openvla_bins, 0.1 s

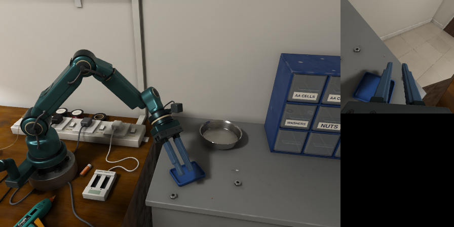R 40 153 700, 43 88 -23, -78 23 -58, 22. Camera 579, 0 -85 -53

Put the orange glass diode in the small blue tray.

140 137 129 128 135 126 70
